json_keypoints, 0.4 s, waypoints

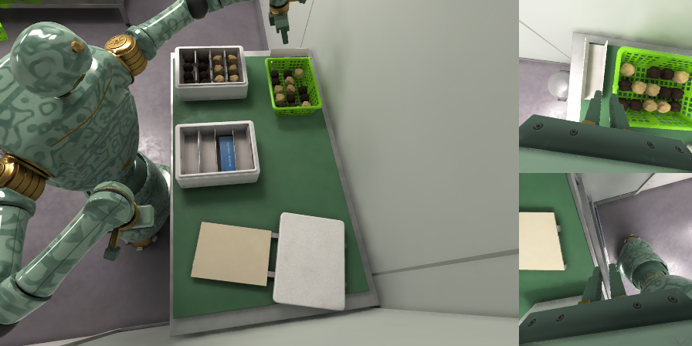R 426 -205 159, 1 0 -100, -87 -50 -1, 14. L 518 660 154, 29 11 -95, 40 -92 1, 15. Base. Camera 720 -266 921, -8 41 -91, 92 38 9
{"right": {"points": [425.6, -205.9, 278.8, 441.0, -197.0, 158.9, 411.6, -214.0, 158.7]}, "left": {"points": [482.7, 646.3, 267.6, 524.8, 643.7, 153.8, 510.6, 676.0, 153.3]}, "base": [0.0, 0.0, 0.000]}

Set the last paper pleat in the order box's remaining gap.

{"right": {"points": [425.9, -206.0, 278.7, 441.2, -197.1, 158.8, 411.8, -214.1, 158.6]}, "left": {"points": [506.2, 686.5, 204.4, 551.1, 691.3, 91.8, 533.4, 721.8, 91.6]}, "base": [-0.1, 0.1, 0.000]}
